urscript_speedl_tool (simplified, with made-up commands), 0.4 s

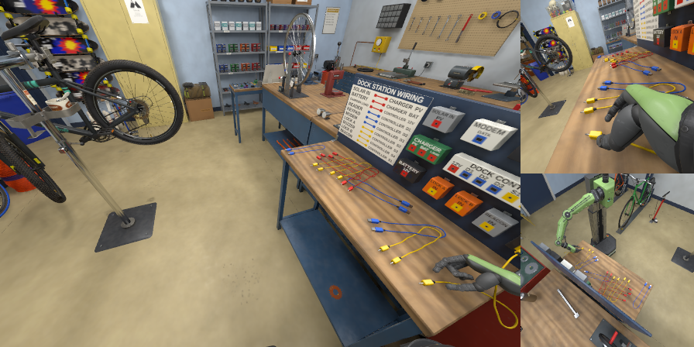R 545 562 201, -75 67 -4, -5 0 100, 16, tips 15 25 125, 15 69 125, 6 43 74, -10 40 66. Base. Head -8 39. Camera 602, 0 63 77, 100 0 0

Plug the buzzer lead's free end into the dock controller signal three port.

speedl(in_tool([-0.003, 0.000, 0.082, 0.03, 0.02, -0.02]), a=5)
rq_move(212)
set_thumb([0.000, 0.000, 0.000])
set_index([0.000, 0.000, 0.000])
set_middle([0.000, 0.000, 0.000])
set_ring([0.000, 0.000, 0.000])
set_base([0.000, 0.000, 0.000])
set_head([0.00, 0.00])
